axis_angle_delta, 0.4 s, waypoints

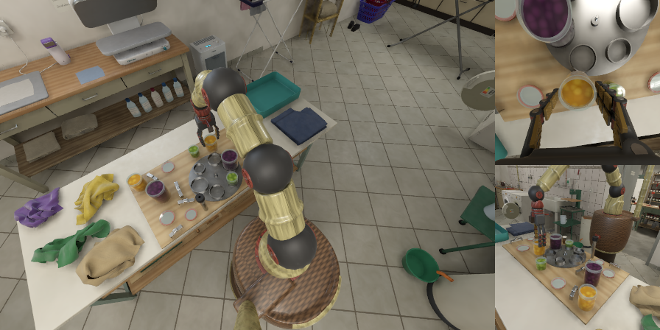R 721 -96 138, 1 0 -100, 13 99 0, 76. Camera 36 149 1003, 42 -31 -85, -59 -80 0

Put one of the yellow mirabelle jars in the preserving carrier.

position: -6.0 2.6 0.2; rotation: 0.24 0.97 -0.06 0.7; gripper: 6.6
